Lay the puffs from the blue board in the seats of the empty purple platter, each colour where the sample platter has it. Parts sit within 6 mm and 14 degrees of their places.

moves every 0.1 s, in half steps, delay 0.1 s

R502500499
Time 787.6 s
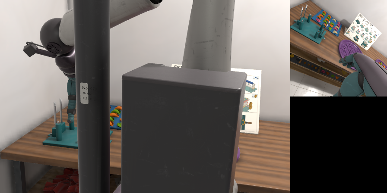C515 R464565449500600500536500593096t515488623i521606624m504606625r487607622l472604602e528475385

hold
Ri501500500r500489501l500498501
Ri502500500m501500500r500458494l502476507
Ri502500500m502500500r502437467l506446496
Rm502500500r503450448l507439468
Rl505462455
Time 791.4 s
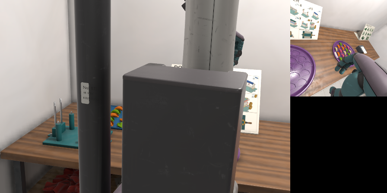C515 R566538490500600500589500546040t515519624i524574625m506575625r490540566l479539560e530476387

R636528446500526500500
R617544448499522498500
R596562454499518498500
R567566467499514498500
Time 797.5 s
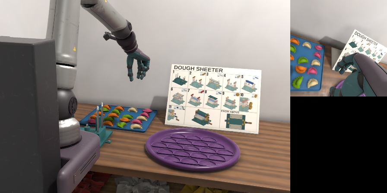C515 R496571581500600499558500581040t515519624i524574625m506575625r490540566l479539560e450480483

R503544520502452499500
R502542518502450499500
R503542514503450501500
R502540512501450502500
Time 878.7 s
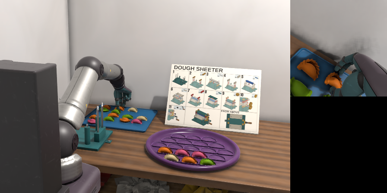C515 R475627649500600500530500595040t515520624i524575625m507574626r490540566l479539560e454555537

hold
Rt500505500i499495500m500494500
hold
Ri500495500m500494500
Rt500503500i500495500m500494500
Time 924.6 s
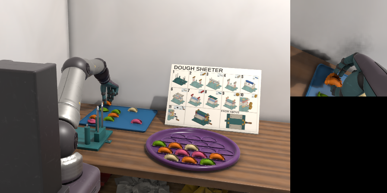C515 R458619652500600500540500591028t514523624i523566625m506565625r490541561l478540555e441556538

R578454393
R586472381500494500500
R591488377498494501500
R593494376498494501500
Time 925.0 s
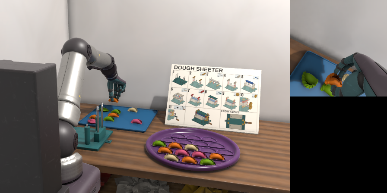C515 R470612637501600501538499592027t514524624i523566625m506565625r490541561l478540555e445538527

R595498377498494501500
R596498379500494500500
R596500379500494500500
R597500381
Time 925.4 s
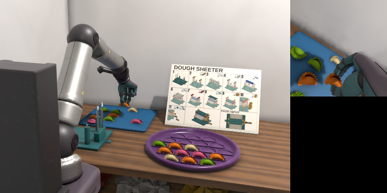C515 R484612618500600500535500594027t514524624i523566625m506565625r490541561l478540555e453525515

R597500381500494500500
R599498382
R602498384500494500500
R603498385500494500500
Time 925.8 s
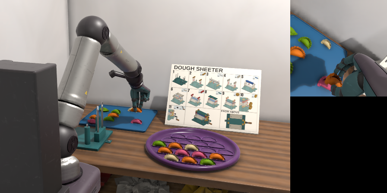C515 R500612600500600500533499595027t514524624i523566625m506565625r490541561l478540555e463518502

R603498387498494501500
R603498387498494501500
R606498388
R606498388500494500500
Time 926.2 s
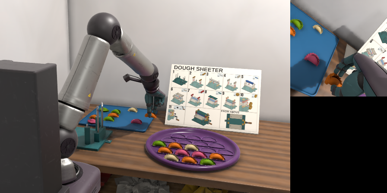C515 R516612582500600500530500595027t514524624i523566625m506565625r490541561l478540555e473515490

R607500390
R609498392500494500500
R609500392501494502500
R612498393500494500500
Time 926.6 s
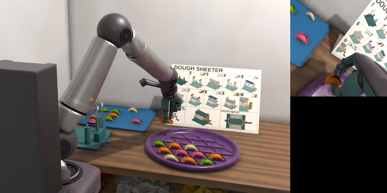C515 R532612565500600500527500596027t514524624i523566625m506565625r490541561l478540555e482515478

R611498395500494500500
R611500397
R612504399500496500500
R612510399500496500500
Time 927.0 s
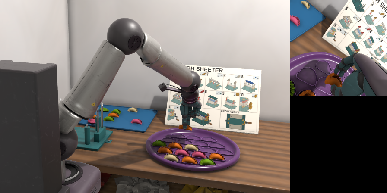C515 R550612549500600500524500597027t514524624i523566625m506565625r490541561l478540555e490517469

R601522409500496500500
R586534421500496500500
R561544446
R536544465
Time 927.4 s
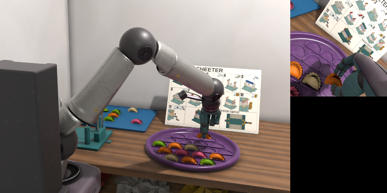C515 R565615536500600500522500598027t514524624i523566625m506565625r490541561l478540555e498523462

R517532483
hold
R501506497
hold
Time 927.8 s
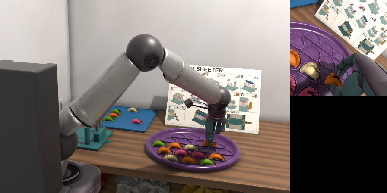C515 R569621533500600500522500598027t514524624i523566625m506565625r490541561l478540555e503527461

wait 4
R496498500
R494498500
hold
hold
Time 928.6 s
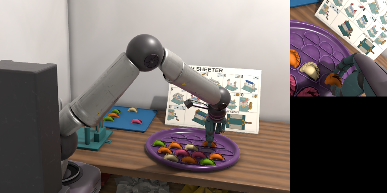C515 R569621533500600500522500598027t514524624i523566625m506565625r490541561l478540555e503527461

hold
hold
R498512501502506499500
R496526501502512499500
R496534501500512500500
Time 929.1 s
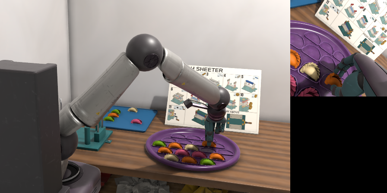C515 R569621533500600500522500598027t514524624i523566625m506565625r490541561l478540555e503526461

R498530501
R498518501
hold
hold
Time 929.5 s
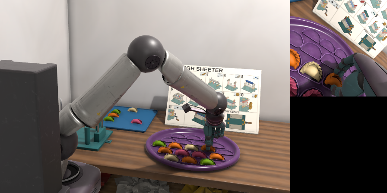C515 R568626533500600500527500596027t514524624i523566625m506565625r490541561l478540555e504528461

hold
hold
Rt500502500i500498500
Rt499500500i500499500
Rt500498500i500502500m500502500
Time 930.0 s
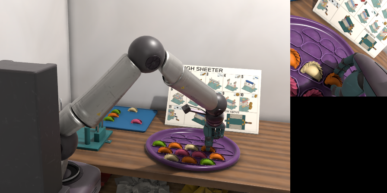C515 R568626533500600500527500596027t514524624i524566625m506565625r490541561l478540555e504528461

Rt500496500i500505500m500505500
Rt501494500i500509500m500508500r500500501l500500501
Rt501498500i500507500m500507500r500500502l500500502
Rt501499500
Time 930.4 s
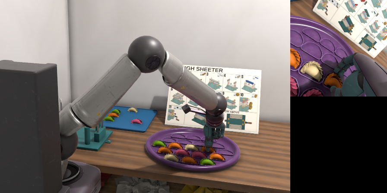C515 R568626533500600500527500596036t514520624i524571626m506570625r490541561l478540555e504528461

Rr500500502l500500502
R499492498r500500502
R499478498r500500502l501500502
R492458503
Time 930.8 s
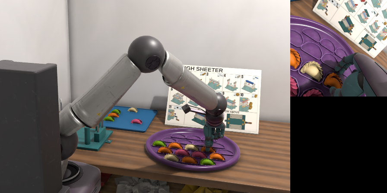C515 R568626533500600500527500596041t515519624i524575626m506574625r490541564l478540558e504528461

R482438509r500499501
R461430527500502500500r500499501l500499501
R433432548500504500500
R409446570500506500500
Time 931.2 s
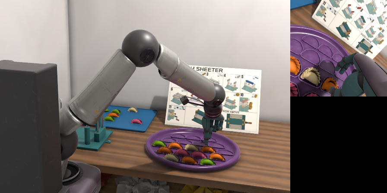C515 R566617535500600500528500596041t515519624i524575626m506574625r490540566l479539559e500524462

R391464585
R385480592500506500500
R382490597500506500500
R385496598502506499500
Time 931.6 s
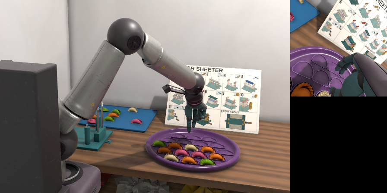C515 R550612549500600500531500595041t515519624i524575626m506574625r490540566l478539560e490517468

R385498600502506499500
R385498600502506499500
R388498601500506500500
R389498603500506500500
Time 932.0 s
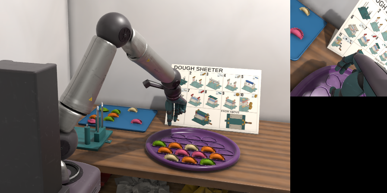C515 R532612564500600500534500594041t515519624i524575626m506574625r490540566l478539560e481514476

R391498604500506500500
R392498606500506500500
R395496607500506500500
R396496611502506499500
